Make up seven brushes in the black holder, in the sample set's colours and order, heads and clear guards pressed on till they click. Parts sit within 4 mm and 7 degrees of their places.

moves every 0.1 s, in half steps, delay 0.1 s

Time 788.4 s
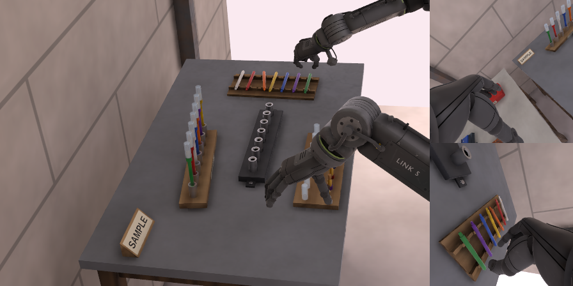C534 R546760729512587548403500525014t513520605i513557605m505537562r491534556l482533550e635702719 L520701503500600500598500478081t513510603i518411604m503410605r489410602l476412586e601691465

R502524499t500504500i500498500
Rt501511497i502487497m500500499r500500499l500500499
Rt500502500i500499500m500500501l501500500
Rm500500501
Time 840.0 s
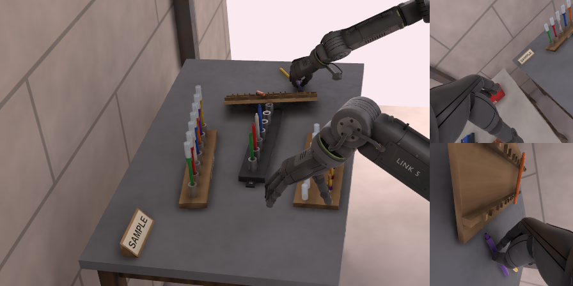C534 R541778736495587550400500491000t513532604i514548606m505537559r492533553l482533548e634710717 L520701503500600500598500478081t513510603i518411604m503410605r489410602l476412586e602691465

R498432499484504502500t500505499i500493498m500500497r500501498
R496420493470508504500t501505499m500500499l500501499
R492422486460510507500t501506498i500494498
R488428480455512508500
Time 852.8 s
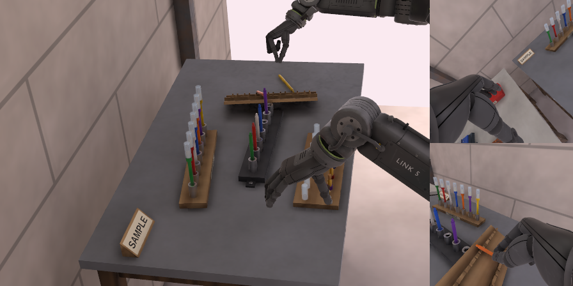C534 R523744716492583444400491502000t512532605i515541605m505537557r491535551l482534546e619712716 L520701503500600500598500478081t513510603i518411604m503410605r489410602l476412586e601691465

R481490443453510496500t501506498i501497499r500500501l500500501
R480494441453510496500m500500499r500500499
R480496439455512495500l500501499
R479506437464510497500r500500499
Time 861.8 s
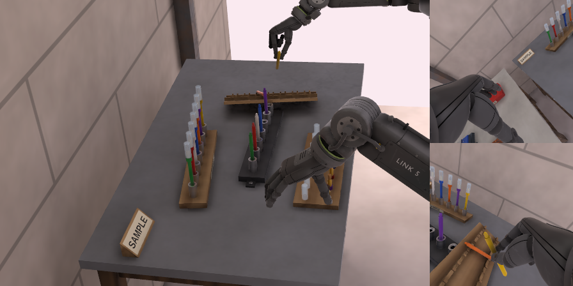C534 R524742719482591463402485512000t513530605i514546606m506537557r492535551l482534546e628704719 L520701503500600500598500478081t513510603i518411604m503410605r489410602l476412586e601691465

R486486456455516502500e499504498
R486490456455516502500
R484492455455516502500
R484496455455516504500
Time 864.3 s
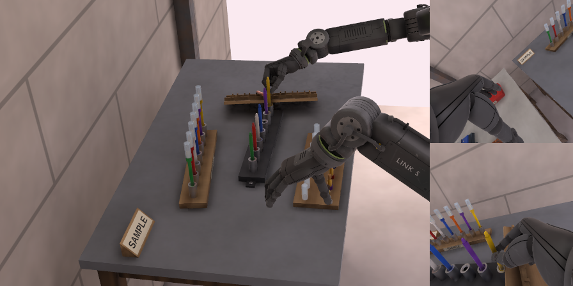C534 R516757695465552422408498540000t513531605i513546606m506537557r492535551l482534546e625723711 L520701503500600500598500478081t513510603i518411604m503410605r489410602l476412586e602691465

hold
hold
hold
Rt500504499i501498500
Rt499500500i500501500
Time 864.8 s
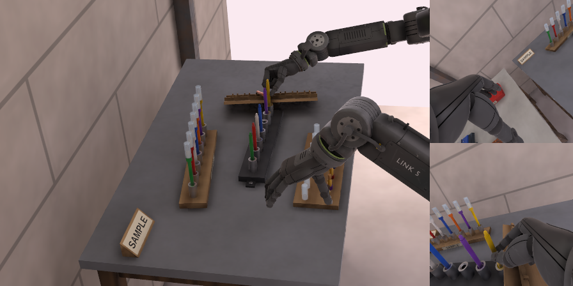C534 R516758695465552422408498540000t514531605i513546606m506537557r492535551l482534546e625724710 L520701503500600500598500478081t513510603i518411604m503410605r489410602l476412586e602691465

R502502499t500499500
Rt500498500i500501500
Rt500497500i499502500
Rt500497500i499503500
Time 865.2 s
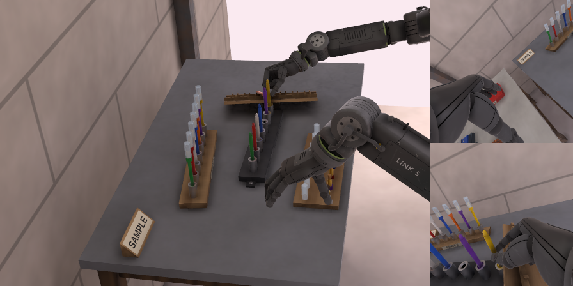C534 R516758695465552422408498540001t514529605i513548607m506537557r492535551l482534546e625724710 L520701503500600500598500478081t513510603i518411604m503410605r489410602l476412586e602691465

Rt500493499i499508499m500500502r500500502l500500501
Rt499495499i499507499m500499503r500499502l500499502
Rt499497499i500504499m500499503r500499504
Rt499500500m500500503l501499502
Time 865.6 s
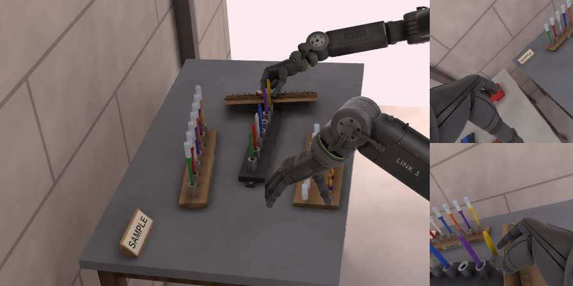C534 R516758695465552422408498540009t513524605i512555606m506536560r492534552l482533547e625724710 L520701503500600500598500478081t513510603i518411604m503410605r489410602l476412586e602691465

R505494509499504498500l500500501
R513484524498508494500r500500501l500500502
R517480531497516488500
R515484525495524483500
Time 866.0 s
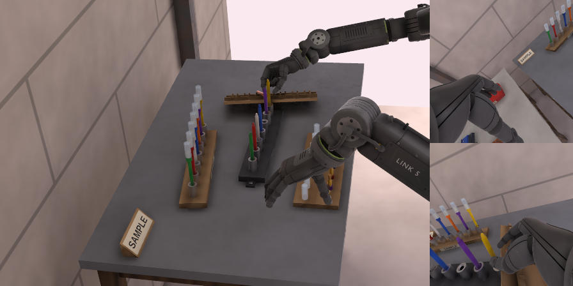C534 R517757697464553423410500543009t513524605i513555605m506537562r492534555l482533549e626722711 L520701503500600500598500478081t513510603i518411604m503410605r489410602l476412586e602691465

R510492516492532477500t500499500i500501500
R506496509491536475500
R506498507491538473500
R506498507491538473500
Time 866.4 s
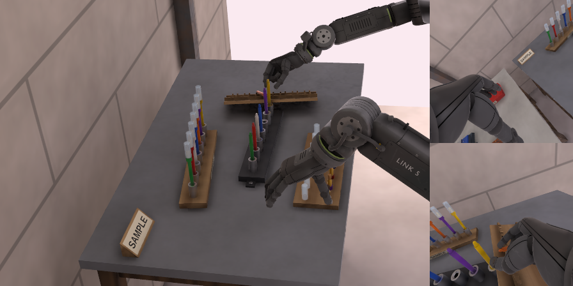C534 R518755700457555428420514559010t513523605i513556605m506537562r492534555l482533550e628712716 L520701503500600500598500478081t513510603i518411604m503410605r489410602l476412586e602691465

R506500507491538473500
R504500507491538473500
R504500507493540473500
R502500508493540473500
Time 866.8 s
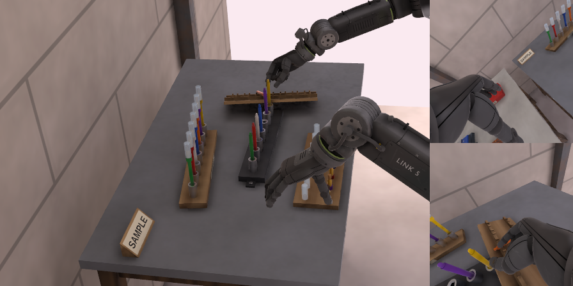C534 R519755702451559435438529573011t513523605i513556605m506537562r492534555l482533550e628706718 L520701503500600500598500478081t513510603i518411604m503410605r489410602l476412586e602691465

R504502507493540473500
R504502507491540473500
R503502505491540473500e479508497
R501502504491538473500
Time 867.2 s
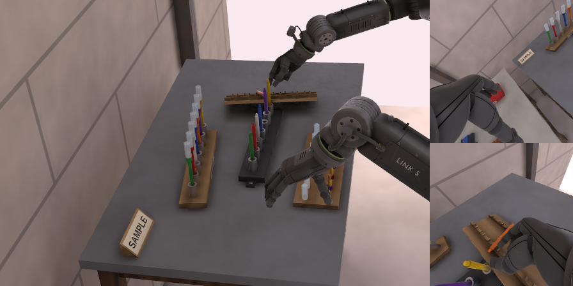C534 R519756703447564445463541583011t513523605i513556605m506537562r492534555l482533550e626708718 L520701503500600500598500478081t513510603i518411604m503410605r489410602l476412586e602691465

R501502504493538473500
R502504506493538473500
R505508509493536475500
R506518513494530477500
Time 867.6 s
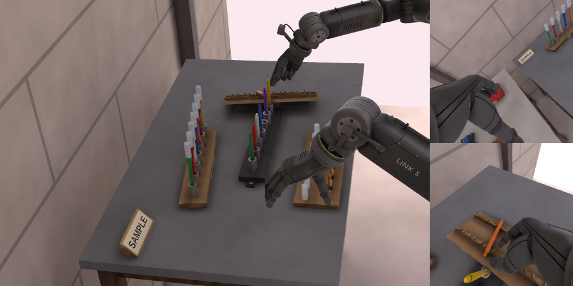C534 R519756704446570454490549587011t513523605i513556605m506537562r492534555l482533550e621710717 L520701503500600500598500478081t513510603i518411604m503410605r489410602l476412586e602691465

R506518513495522483500
R502514508
hold
hold
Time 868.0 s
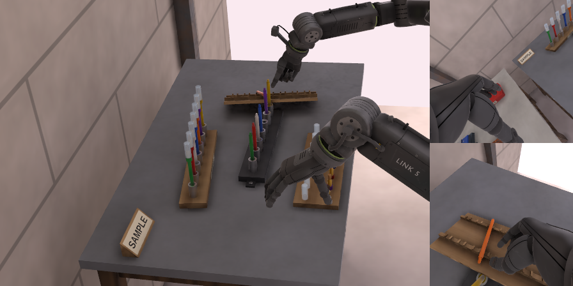C534 R520759707447574459506552585011t513523605i513556605m506537562r492534555l482533550e617712715 L520701503500600500598500478081t513510603i518411604m503410605r489410602l476412586e602691465

hold
R502518491
R500534485
R499540482
R500534484
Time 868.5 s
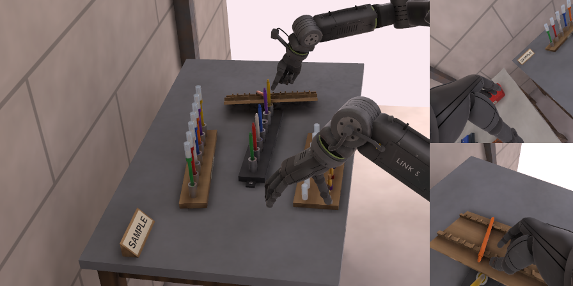C534 R520761705447574459506552585011t513523605i513556605m506537562r492534555l482533550e616714715 L520701503500600500598500478081t513510603i518411604m503410605r489410602l476412586e602691465

R501522489
R503512495
hold
Rt500504500i499498500
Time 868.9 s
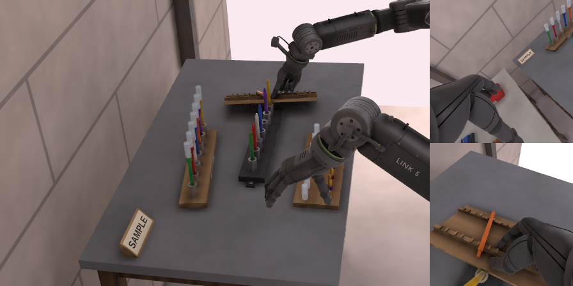C534 R519765703447574459506551586010t513523605i513556605m506537562r492534555l482533550e616716714 L520701503500600500598500478081t513510603i518411604m503410605r489410602l476412586e602691465

Rt500506500i500496500
hold
Rt500505500i500496500
Rt500505500i500495500
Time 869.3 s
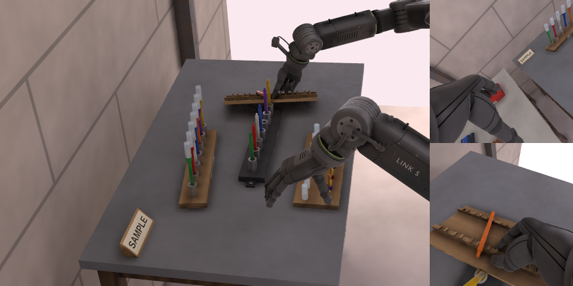C534 R520766704447574459506551586004t513528605i513553605m506537562r492534555l482533550e616716714 L520701503500600500598500478081t513510603i518411604m503410605r489410602l476412586e602691465

R499502498t500504500
Rt500500499i500495500
Ri500495500
Ri501494500
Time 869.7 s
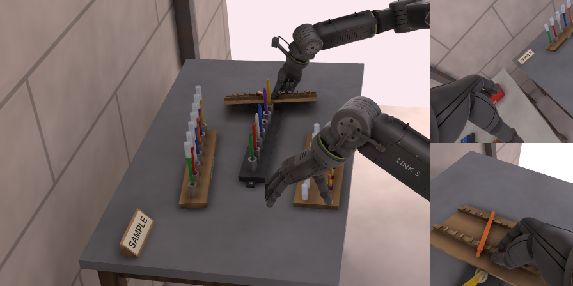C534 R520766703447574459506551586000t513530605i513549606m506537562r492534555l482533550e616716714 L520701503500600500598500478081t513510603i518411604m503410605r489410602l476412586e602691465

Rt501509498i501494498
Rt502521493i503484492m500500498r500500498l500501498
Rt504530486i505476485m500500497l501500498
Rt504530485i506474484r500500497l501500498
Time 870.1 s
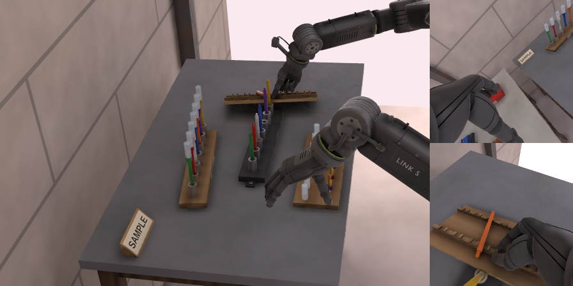C534 R520766703447574459506551586000t513530604i514546606m506537562r492534555l482533549e616716714 L520701503500600500598500478081t513510603i518411604m503410605r489410602l476412586e602691465

R500498500498500501500t502522491i503480490m500500497l501501498
R501494502496500501500t501513495i502488495r500500498l501500498
R502492506496502501500m500500497r500500498l500500498
R503490510496502501500r500500498l500500498
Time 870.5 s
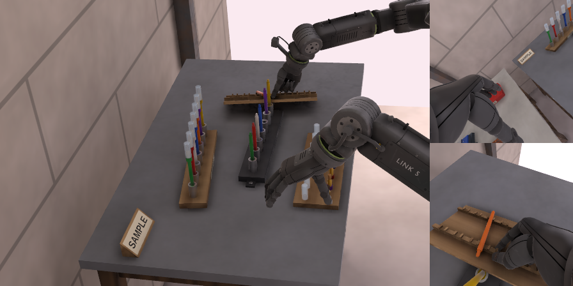C534 R519765703447574458506552585000t513532604i514547605m506537558r492534552l483534547e616716714 L520701503500600500598500478081t513510603i518411604m503410605r489410602l476412586e602691465

Rm500500497r500500498l500500498
R502496506498500501500
Rt502514495i503485494m500500498r500501498l500501498
Rt502517493i503482492m500501498l500501499
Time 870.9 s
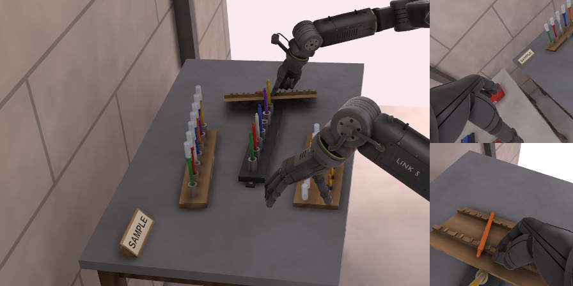C534 R519764705447573457506554584000t512532604i513547605m506537555r492534549l482533544e616715714 L520701503500600500598500478081t513510603i518411604m503410605r489410602l476412586e601691465

Rt503520492i504480490
R502500499t503522490i503477488r499501499l500501499
R503500505t503526488i504473485
R504500515502502499500t504527486i506473484
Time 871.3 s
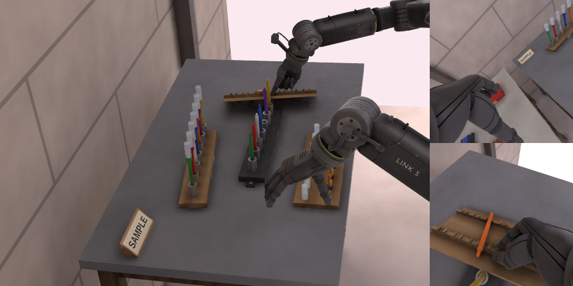C534 R519764705447573457506554584000t513532604i514547605m506538553r492535548l482534543e616715714 L520701503500600500598500478081t513510603i518411604m503410605r489410602l476412586e602691465

R505504528506506500500r500501499
R505508536512508499500
R505512542518510497500
R506516546524510498500
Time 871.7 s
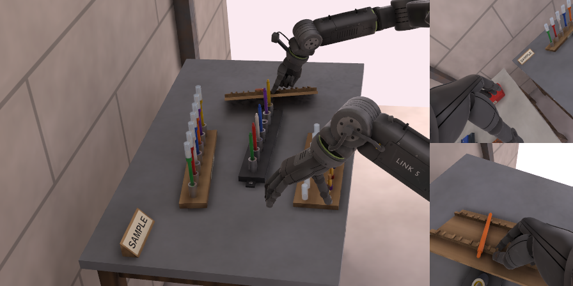C534 R520764709446574461508551585000t512533604i514547605m506538553r492536547l482535543e617715714 L520701503500600500598500478081t513510603i518411604m503410605r489410602l476412586e602691465

R504520547528510497500
R505522548530510496500
R505524548530510496500
R505524548529510494500
